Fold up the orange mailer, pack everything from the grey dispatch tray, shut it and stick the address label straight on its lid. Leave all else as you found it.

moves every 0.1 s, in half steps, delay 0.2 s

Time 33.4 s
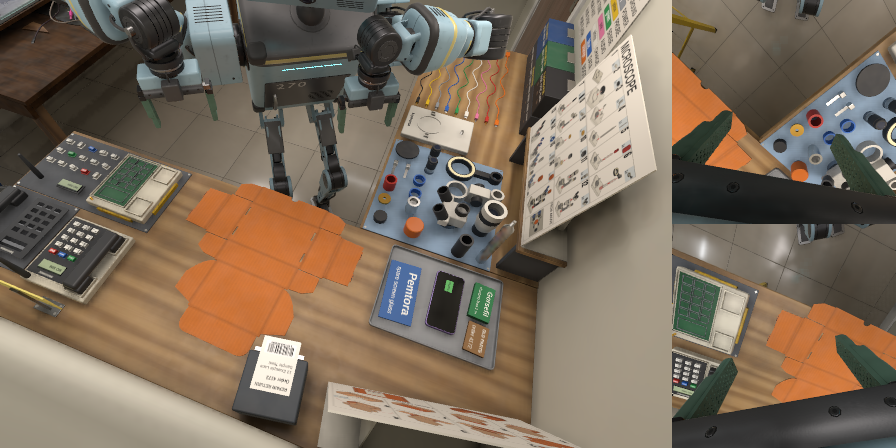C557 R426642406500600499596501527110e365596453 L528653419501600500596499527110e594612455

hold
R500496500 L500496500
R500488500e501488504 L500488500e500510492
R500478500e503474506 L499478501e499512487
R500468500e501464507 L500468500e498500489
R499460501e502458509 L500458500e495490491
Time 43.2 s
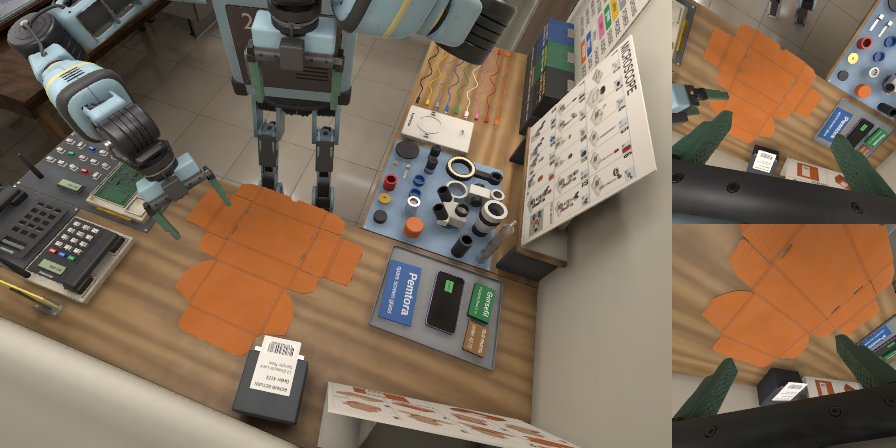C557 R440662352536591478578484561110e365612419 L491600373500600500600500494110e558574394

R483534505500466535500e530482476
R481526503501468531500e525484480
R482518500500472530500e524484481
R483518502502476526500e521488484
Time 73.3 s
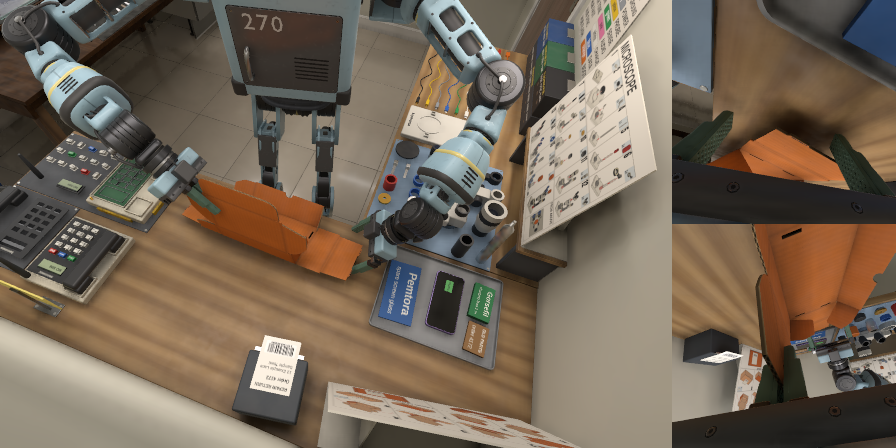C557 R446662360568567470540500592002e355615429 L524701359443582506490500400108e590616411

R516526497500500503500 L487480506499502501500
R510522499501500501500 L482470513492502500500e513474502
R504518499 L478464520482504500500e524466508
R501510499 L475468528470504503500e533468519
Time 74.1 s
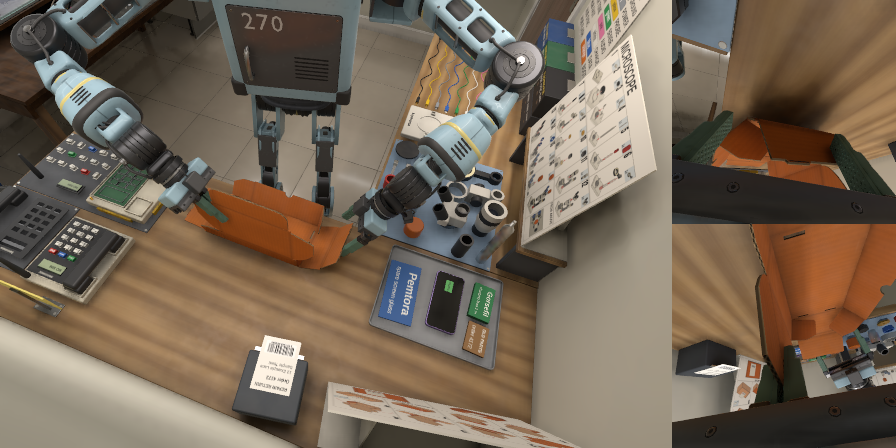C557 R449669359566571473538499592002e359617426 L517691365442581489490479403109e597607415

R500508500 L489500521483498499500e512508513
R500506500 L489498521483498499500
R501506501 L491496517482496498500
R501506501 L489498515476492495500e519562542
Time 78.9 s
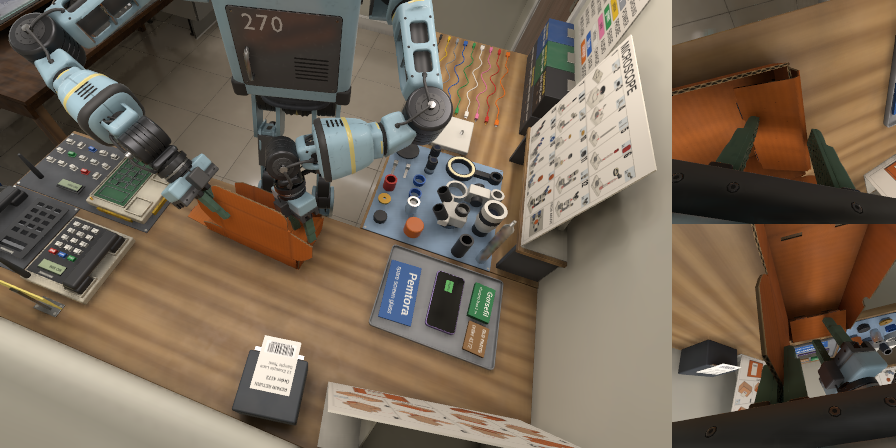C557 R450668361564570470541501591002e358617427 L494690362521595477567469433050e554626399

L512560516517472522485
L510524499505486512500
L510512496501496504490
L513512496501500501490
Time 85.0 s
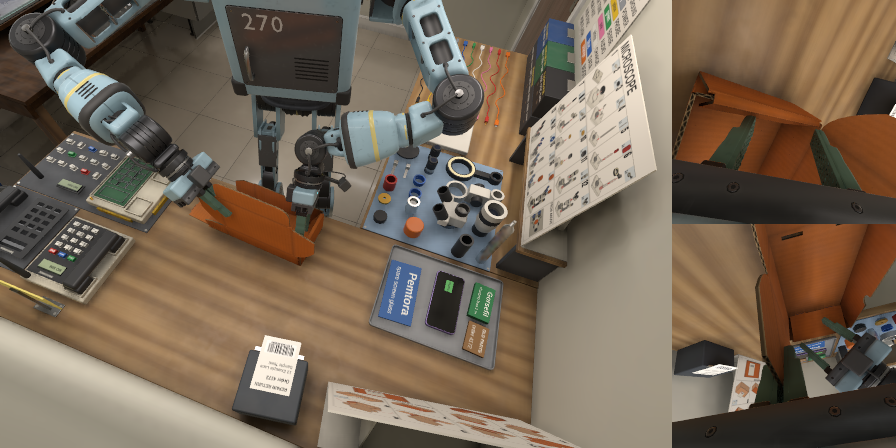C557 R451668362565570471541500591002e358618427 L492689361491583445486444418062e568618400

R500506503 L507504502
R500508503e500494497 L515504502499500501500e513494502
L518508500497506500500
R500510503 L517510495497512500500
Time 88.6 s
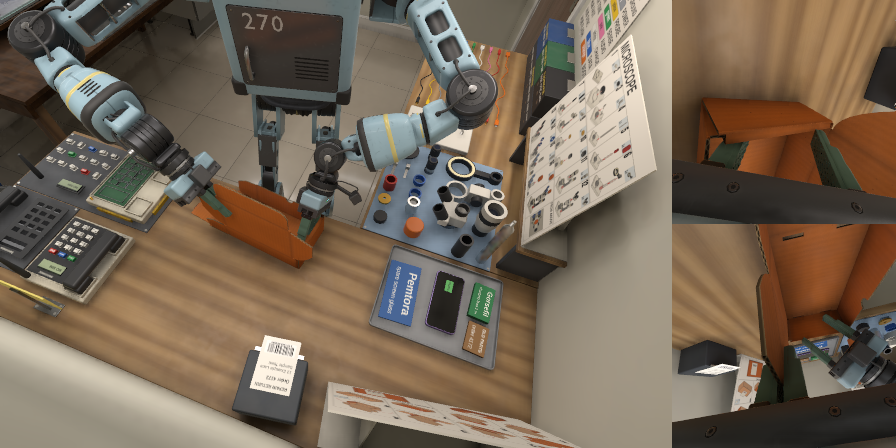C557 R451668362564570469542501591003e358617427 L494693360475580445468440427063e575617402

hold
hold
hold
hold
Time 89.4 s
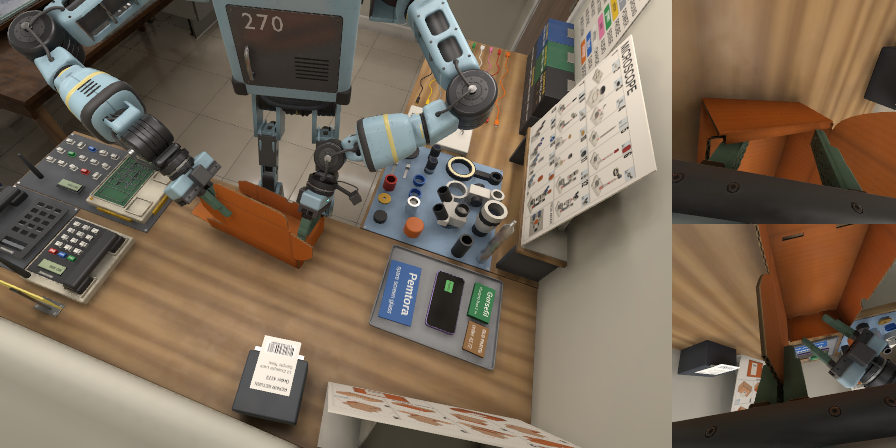C557 R451668362564570470542500591003e358617427 L494693360475580445468440427063e575617402

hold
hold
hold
L500522497506496497500
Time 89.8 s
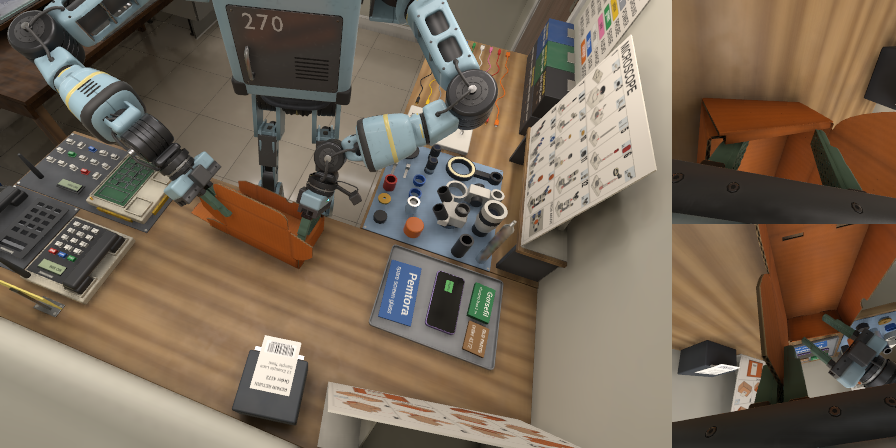C557 R451668362564570470542500591003e358617427 L494693360475580445468440427063e575617402

L499522499507490496500
L496524501507486496500
L494524503509486498500
hold
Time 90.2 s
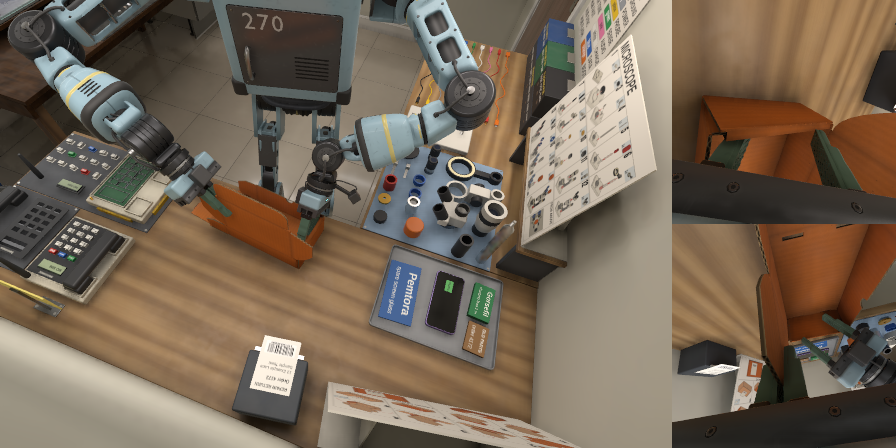C557 R451668362564570470542500591003e358617427 L494693360478580444470440426063e574617402

L499524501
hold
hold
hold
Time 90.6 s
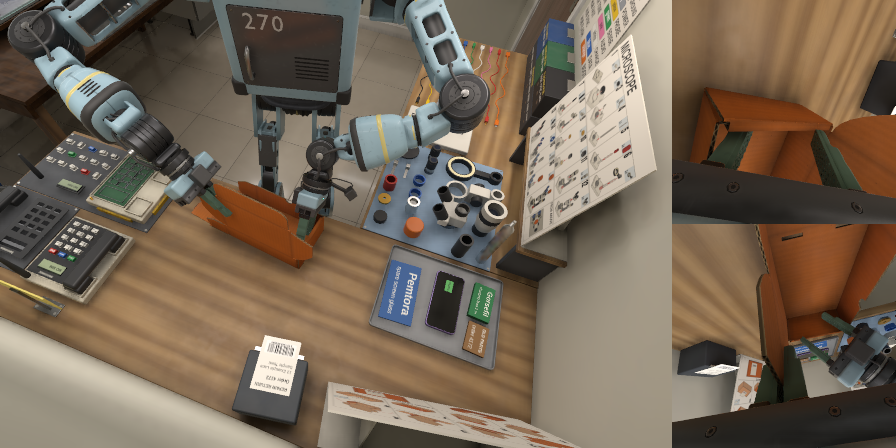C557 R451668362564570470542500591003e358617427 L493693361482580442475440424064e572619402

R499512501 L499506501509496498500e492490494
R499510501 L497490500507492499500
R497508500 L494482497507488499500
R497506500 L493482498507488499500
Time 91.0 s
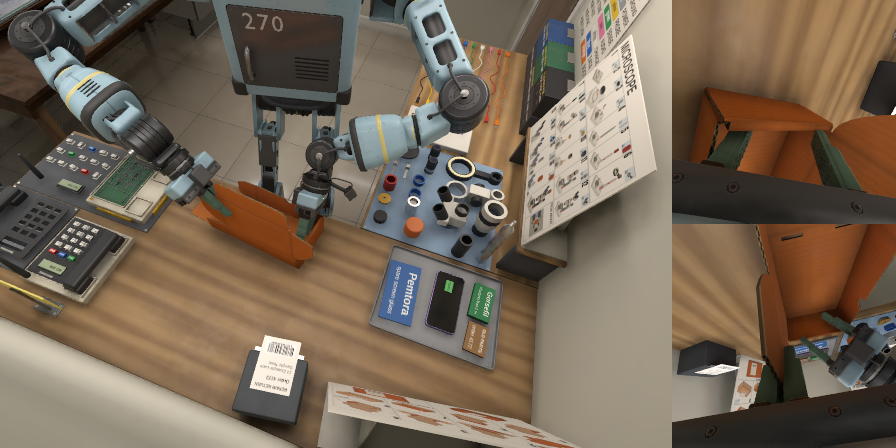C557 R451668362565570470542500591003e358617427 L493693361483580443476440423063e572618401

L496490501507492499500
hold
hold
hold
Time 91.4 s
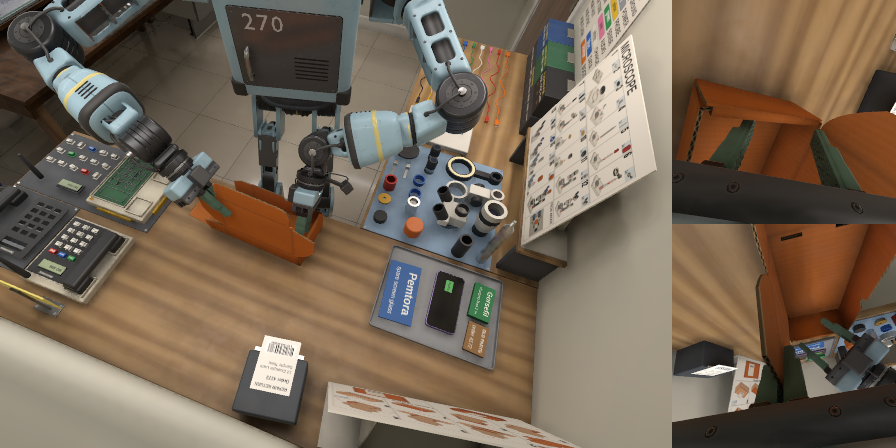C557 R451668362565570472540500592002e358617427 L492690360488583445482444419062e569616400

hold
L499504501
L500506503
hold
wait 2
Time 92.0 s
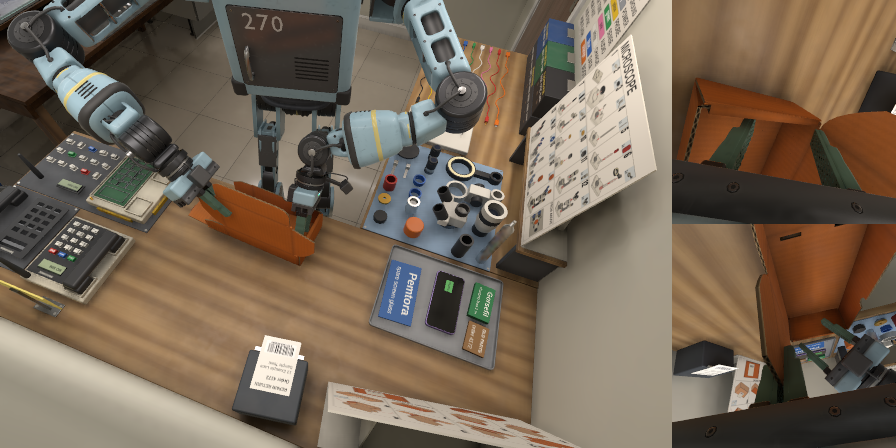C557 R451668362565570472540500592002e358617427 L492690360488583445482444419062e569616400

L496488520528508501485e513496502
L492472539558516501500e519498507
R499506499499500501519 L494468554570526506500e522518515
R497506494 L504482570577536511500e519548526
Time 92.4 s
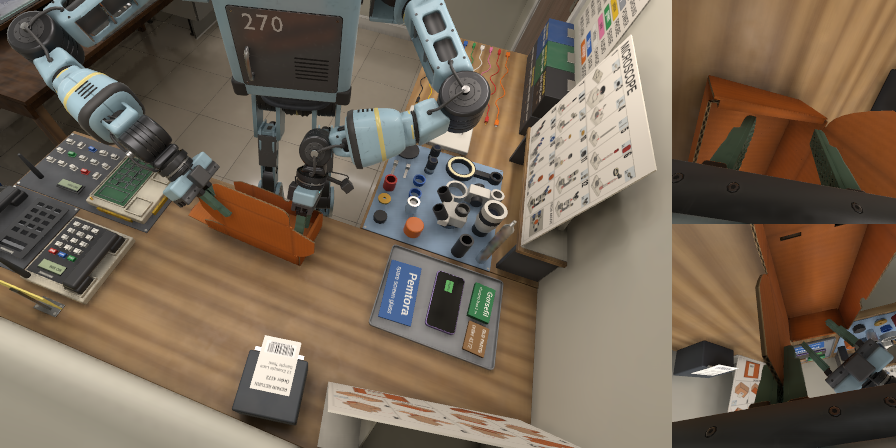C557 R451668362565570472540500592002e358617427 L492688363486590458479456413054e570616400

R490506498501500501537 L513494574567534515500e515558532
R474502510 L515502562536520510500e520538528
R449510530501502501527 L515516540
R424528550501502504500 L507536523
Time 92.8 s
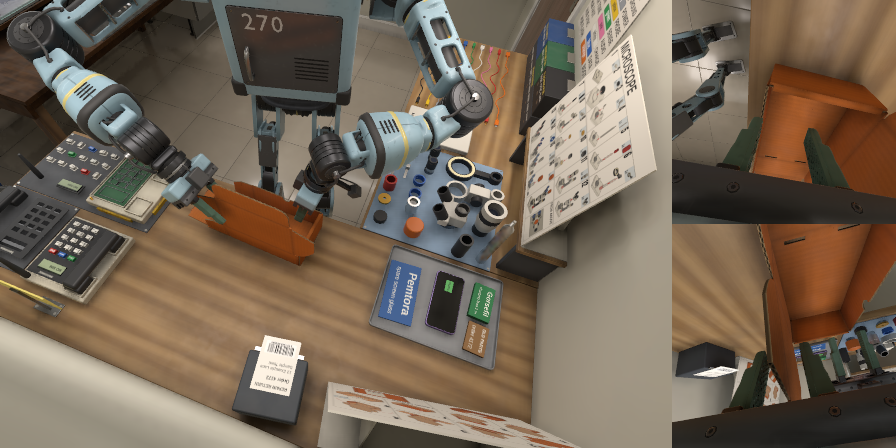C557 R449669362565571472540500592042e357617427 L493684377475596509460499408047e575624405

R416544557505498506525 L501548507500500500495
R428566554515494505500 L500554500
R457578545521486505526 L500548497500498500474
R493582531524476505500 L499532499
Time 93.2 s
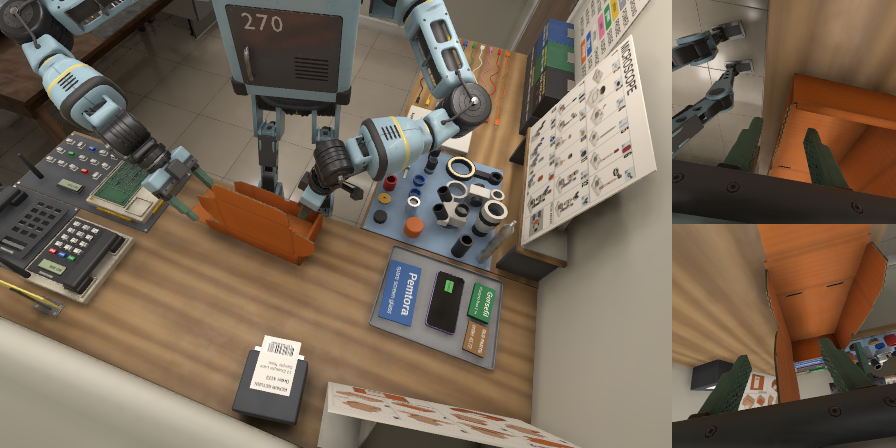C557 R433676373562574474540499592082e348616439 L494692382475596511459500409042e577628408

R521568529521472502511 L499516499500500500472
R533540543516476499500e524518479
R536516554506484500500
R541508560496486501500
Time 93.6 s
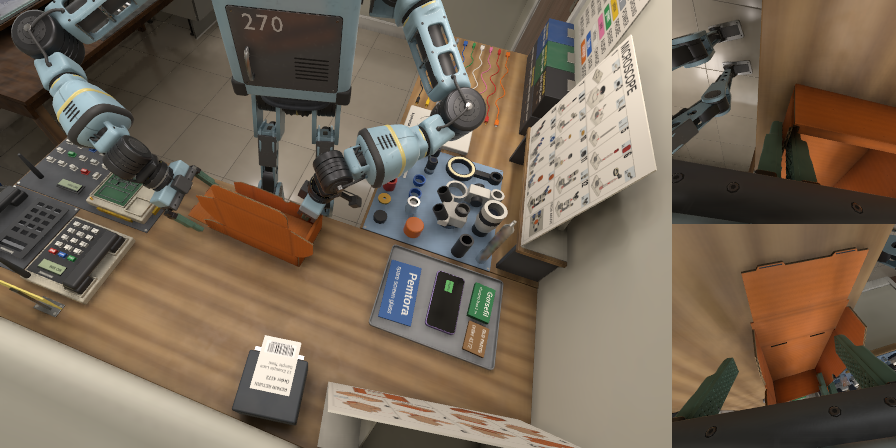C557 R433692380563578497524484596108e351622438 L494698381475596511459500409003e575631409

R540512550487494504500
R530516524480508505500e494498505
R520514504474516504492e494496505
R511508488479512503500e499500501
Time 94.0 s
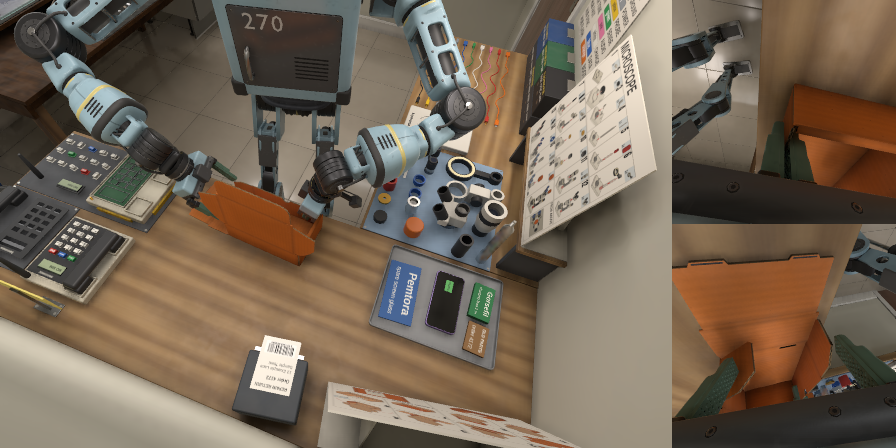C557 R441694391561579496518490598108e352623438 L494698381475596511459500409003e575631409

R504502478489506502476
R502502469493506501500
R509500465491510502478
R524500467494518503500
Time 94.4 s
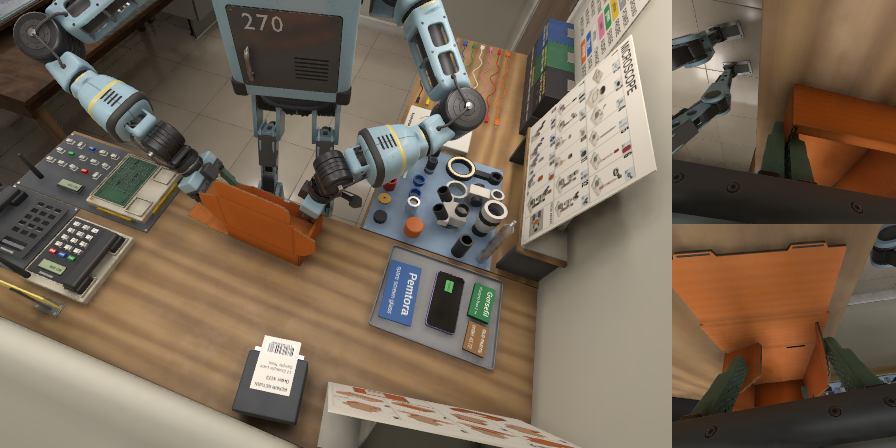C557 R442696388558579481526504596079e352622438 L494698381475596511460500408003e575631409

R537500469496524501500
R548500473497518500500
R554500476499508499506
R548500478
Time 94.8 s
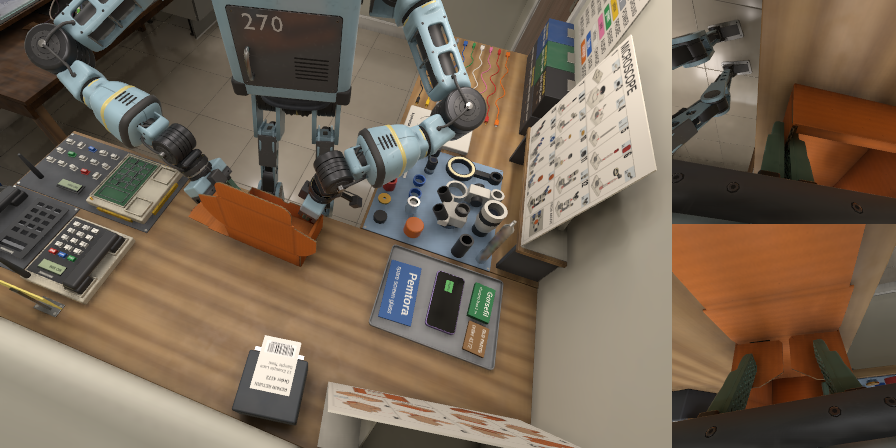C557 R448696381554579470539508592064e356627436 L494698381475596511460500408003e575631409

R538500485500498500510
R522500491
R507500496501500499500
hold
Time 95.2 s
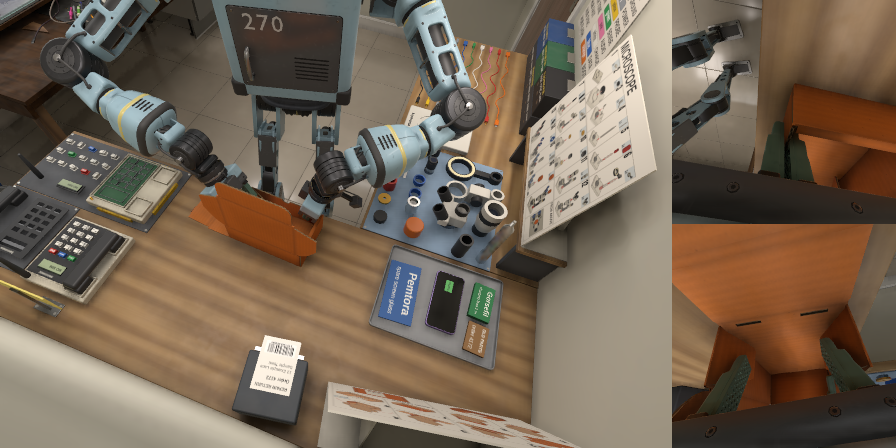C557 R457696377554579470540508591078e363631430 L494698381475596511460500408003e575631409

R496500501500500500497
R470500514
R438500527500500500490
R423502534503500500500
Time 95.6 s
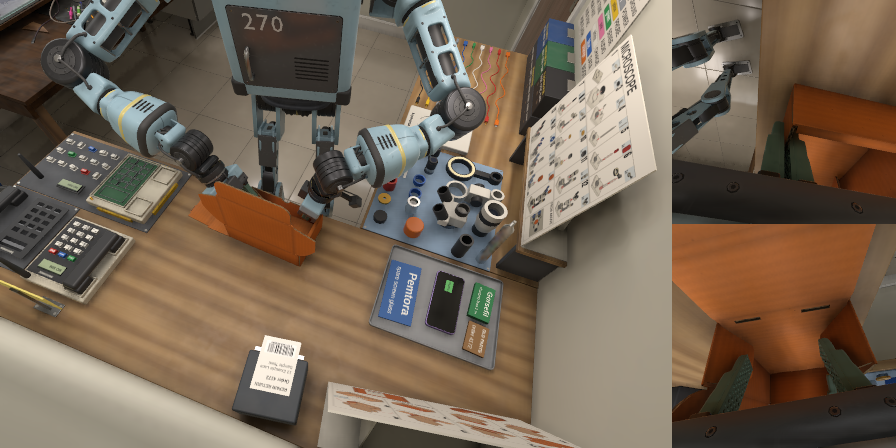C557 R456696377554578470540507591074e363631430 L494698381475596511460500409003e575631409

R424502539508500500487
R427502539510500502500e453462537
R430502533508500500500e459462535
R456500520506500500500
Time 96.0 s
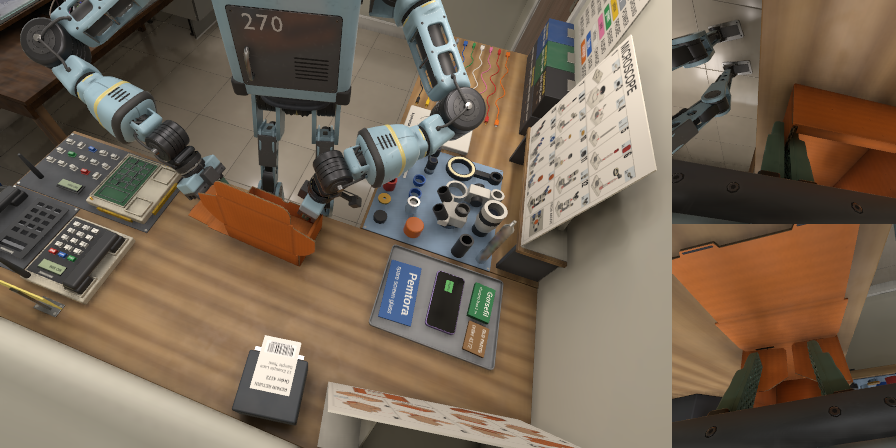C557 R440696385554580473540504591051e353626439 L494698381475596511459500409003e575631409

R485500508
hold
hold
hold
